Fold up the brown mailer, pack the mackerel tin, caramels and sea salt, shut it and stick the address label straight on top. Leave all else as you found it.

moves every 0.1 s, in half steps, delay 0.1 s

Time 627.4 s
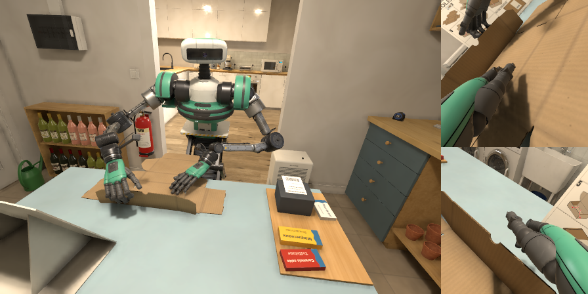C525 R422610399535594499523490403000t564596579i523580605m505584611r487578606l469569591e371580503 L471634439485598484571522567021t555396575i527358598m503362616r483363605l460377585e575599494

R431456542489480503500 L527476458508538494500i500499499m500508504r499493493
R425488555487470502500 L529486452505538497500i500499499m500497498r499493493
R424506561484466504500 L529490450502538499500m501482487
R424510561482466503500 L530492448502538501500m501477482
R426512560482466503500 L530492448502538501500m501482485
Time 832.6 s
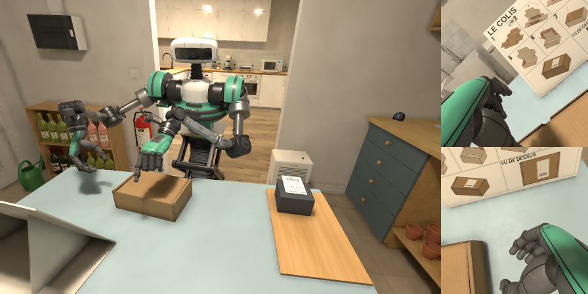C525 R388595418572569503447558439037t515520624i521573625m504573625r487573622l473576609e358580511 L446589394490597476537526589069t515511623i515397624m506457575r490460568l479462563e525593460

R499492510480474511500t500505500i500496500m500495500r500494500l500495500 L586492513480522513500t500487501i500511501
R499490510478470512500t500504500i500496500m500495500r500494500l500495500 L595490516477524514500t500487500i500512500
R500490508478470512500t500504500i500496500m500495500r500494500l500495500 L595490516477524516500t500488500i500513500
R497494510478472512500t500504500i500496500m500495500r500494500l500495500 L594492515477524516500t500487500i500512500
R497494510478472512500t500504500i500496500m500495500r500494500l500495500 L592494519479526515500t500487500i500512500
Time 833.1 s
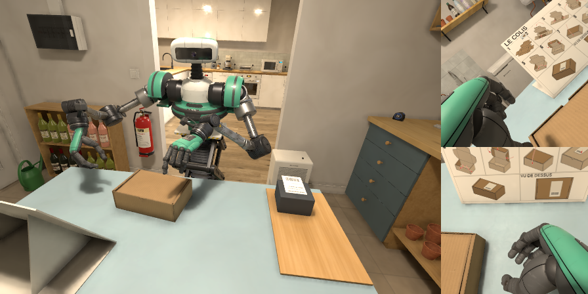C525 R387594420563578506461539417023t515528624i521566625m504564625r487563622l473567609e355580517 L469586397471587461550549572039t515491624i515418625m506456575r490460566l479461560e556598475

R499494510478472512500t500504500i500496500m500495500r500494500l500495500 L591496525483528516500t500488500i500512500
R499492510480472511500t500504500i500496500m500495500r500494500l500495500 L586498527487528517500t500490500i500512500
R499494510483474509500t500504500i500496500m500495500r500494499l500495500 L575500528492528514500t500492500i500505500
R498494508483478509500t500504500i500496500m500495500r500494499l500495500 L567502528494526513500t500499500e583420558
R498494508483478508500t500505500i500496500m500495500l500495500 L562504524496522513500t500490498i501513497m500500498r500500498l500500499e548456556
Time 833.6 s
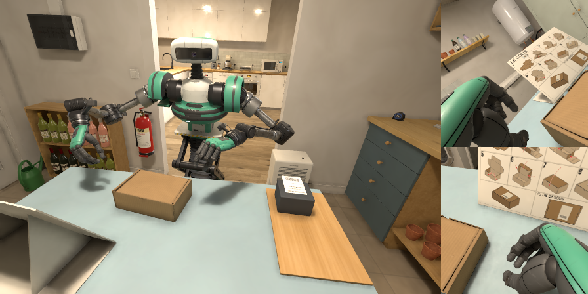C525 R387592423553585505480519404010t515534624i521560625m504557625r487553621l473559609e353579522 L489585405450577461558563551018t515477624i515430625m506457575r490460566l479461560e585582495

R498494508483478508500t500505500i500496500m500495500l500495500 L560504524497522512500t500498500i500502500m500500499r500500499l501500500e508518557
R498494508483478509500t500505500i500495500m500495500l500495500 L561504526497524512500t500493499i500506499l500500499e473566557
R500496508482476511500t500505500i500495500m500497500 L570506531495528515500t500502501i499495501m500500501r500500501l500500501
R499492510480472511500t500505500i500495500 L577508535495532517500
R499494512480470511500t500502499i500499499m500499499 L579508538495534517500
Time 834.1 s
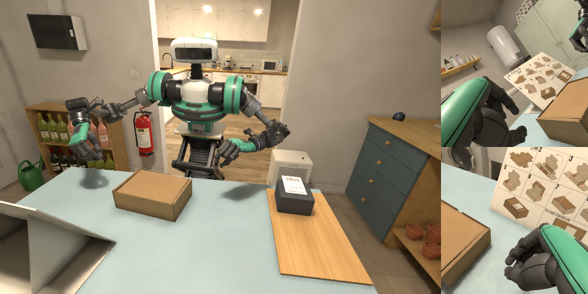C525 R386591425543590501502501400000t515541625i521553626m504551625r487551621l473553609e352579526 L506586414433568471559573533012t515473624i515434625m506457574r490460566l478461560e580594509

R497494512478470512500t501509497i499495498m500497499 L576508539495534515500
R497494510478472512500t501516494i499492497m500496498 L576508539495536515500
R499492510478472510500t501514495 L578506540495536517500l500500499
R499494512478470510500t500504499i500497499m500499500 L579506538495536517500e501498484
R499496512480470513500t501501500i500497499m501500500 L577508537494534515500e506492479
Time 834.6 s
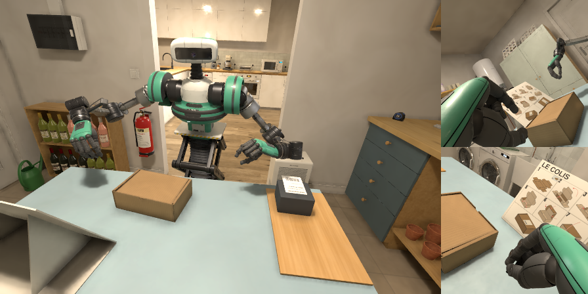C525 R385589428534594493530482406000t515544624i521553626m504549625r487551621l473553609e352580531 L527587425417555490554583511014t515474625i515433625m506456574r490460566l478461560e577598509

R497494512480472513500t500501499i500498499 L574508539494534515500e505490474
R497494512478472510500 L569506535495532515500e504490472
R497494512478470510500 L542504521497522510500
R499494512480470513500t500503499 L512502508
R497494512480470513500
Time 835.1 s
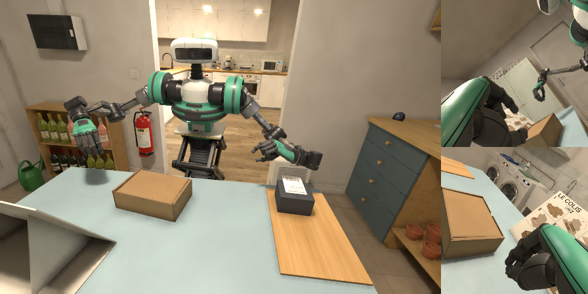C525 R384588430526595482556470423000t515542624i521553625m505550625r487551621l473553609e352581534 L540587432412547506546588496014t515474625i515433625m506456574r490460566l478461559e578596505

R497496510480474511500 L499500502
R498498506488484505500
hold
hold
hold
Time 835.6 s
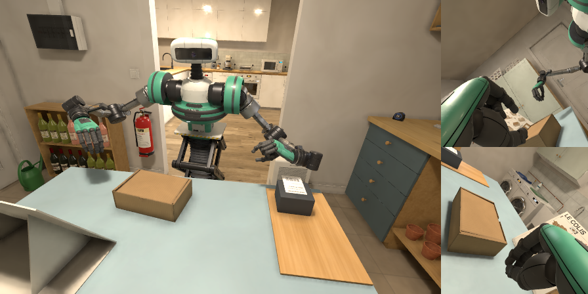C525 R384587431524594476567466434000t515543624i521553625m505550625r487551621l473553609e353582534 L540588432412547506547588496014t515474625i515433625m506456574r490460566l478461559e578596505

B500503501
B501512504
B501525507
B502536511
B503545514
B503552516
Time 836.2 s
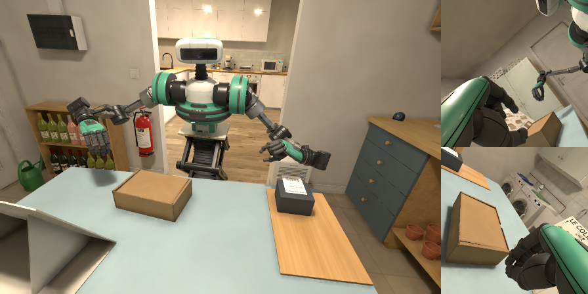C525 R398587426525594476568465435000t515543624i521553625m505550625r487551621l473553609e367582526 L554587431412547504547588497014t515474625i515433625m506456574r490460566l478461559e593596504

B503555516
B503555517
R499498502 B502553516
B502548515
B502540512
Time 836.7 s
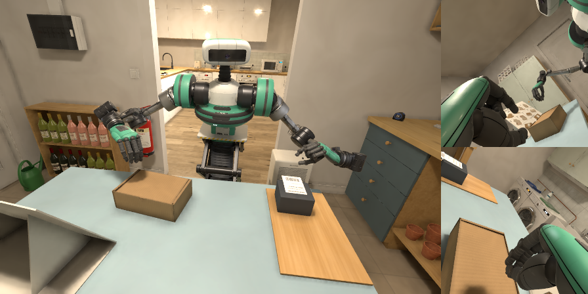C525 R434587414526594478572466440000t515543624i521553625m505550625r487551621l473553609e396582513 L589588429412547499547588500014t515474625i515433625m506456574r490460566l478461559e623596505

B502530509
B501518505
hold
hold
hold
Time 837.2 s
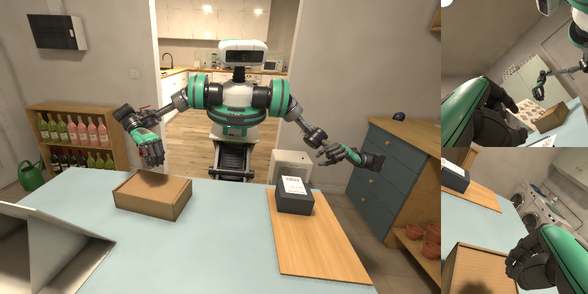C525 R447587411527594479573466441000t515543624i521553625m505550625r487551621l473553609e405582509 L602588429412547497547588501014t515474625i515433625m506456574r490460566l478461559e632596505

hold
hold
hold
hold
hold
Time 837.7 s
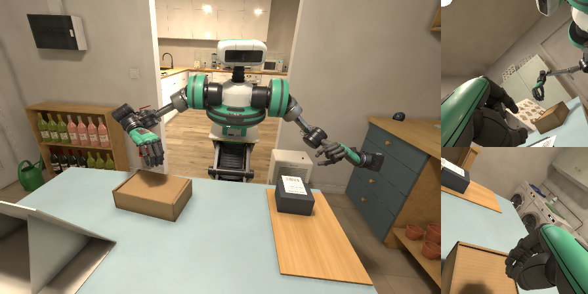C525 R447587411527594479573466441000t515543624i521553625m505550625r487551621l473553609e405582509 L602588429412547497547588501014t515474625i515433625m506456574r490460566l478461559e632596505

L500520500
L502542499
L501550498
L494548498
L487546496
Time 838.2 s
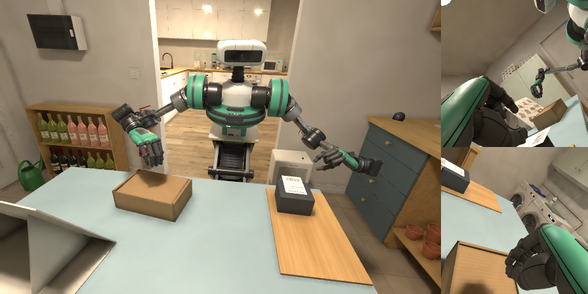C525 R447587411527594479573466441000t515543624i521553625m505550625r487551621l473553609e405582509 L602596428412547497547588501014t515474625i515433625m506456574r490460566l478461559e629599504

L479544494
L475542493501500498500e490508497
L474538495
L484522497
hold
